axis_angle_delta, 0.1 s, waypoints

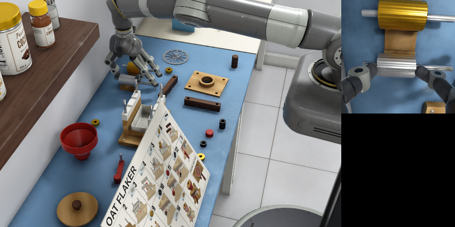R 750 -111 54, -1 0 -100, -99 -11 1, 56, tips 0 -44 176, 30 108 170, 0 36 178, -30 112 167. Base. Camera 89 1090 1098, 28 -68 -67, -93 -38 -1

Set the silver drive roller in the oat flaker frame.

position: -0.4 0.9 5.0; rotation: 0.64 -0.04 -0.76 0.6; gripper: 4.1; thumb: 0.0 1.4 -0.2; index: 0.0 -0.5 0.3; middle: 0.0 -2.4 -0.6; ring: 0.0 -0.5 0.3
base: 0.0 0.0 0.0
